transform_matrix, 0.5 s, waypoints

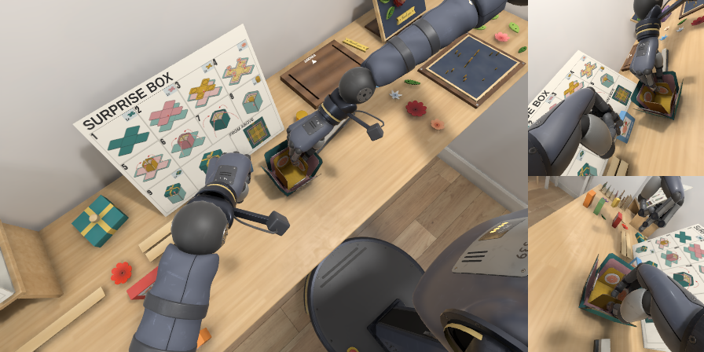R 469 42 59, 1 14 -99, 16 98 14, 2, tips 15 35 124, 17 59 125, 6 45 63, -10 43 56, -22 42 51. L 471 202 153, 15 -15 -98, -70 69 -21, 0, tips 21 -44 81, 18 -48 125, 6 -43 75, -10 -40 66, -23 -39 60. Base. Camera 255 275 653, 36 -20 -91, -60 -80 -6
right matrix: -0.987 0.159 0.012 0.469 0.159 0.977 0.141 0.042 0.011 0.141 -0.990 0.059; gripper: 0.002; thumb: 0.015 0.035 0.124; index: 0.017 0.059 0.125; middle: 0.006 0.045 0.063; ring: -0.010 0.043 0.056; little: -0.022 0.042 0.051
left matrix: -0.702 -0.696 0.150 0.471 -0.712 0.686 -0.149 0.202 0.000 -0.211 -0.977 0.153; gripper: 0.000; thumb: 0.021 -0.044 0.081; index: 0.018 -0.048 0.125; middle: 0.006 -0.043 0.075; ring: -0.010 -0.040 0.066; little: -0.023 -0.039 0.060
base: 0.000 0.000 0.000

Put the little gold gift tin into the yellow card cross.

right matrix: -0.987 0.159 0.012 0.468 0.159 0.977 0.141 0.039 0.010 0.141 -0.990 0.101; gripper: 0.003; thumb: 0.015 0.033 0.124; index: 0.016 0.060 0.126; middle: 0.007 0.043 0.074; ring: -0.010 0.041 0.064; little: -0.021 0.038 0.058
left thumb: 0.021 -0.045 0.081; index: 0.017 -0.048 0.124; middle: 0.006 -0.043 0.074; little: -0.022 -0.038 0.060
